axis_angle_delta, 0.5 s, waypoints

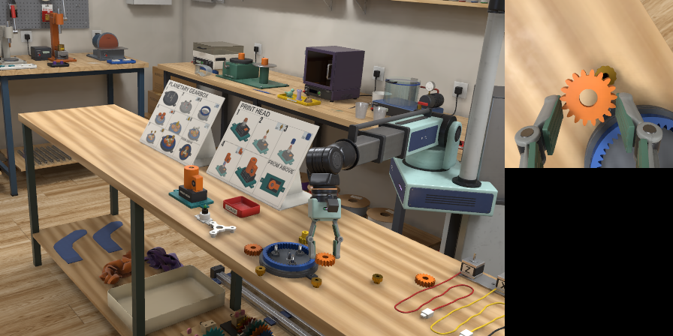R 415 663 76, -8 35 -93, 98 21 0, 48. Base. Camera 503 1917 707, 8 -94 -32, -99 -10 5

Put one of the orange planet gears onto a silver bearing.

position: 7.8 -4.8 -2.2; rotation: -0.16 -0.27 0.95 1.6; gripper: 3.8
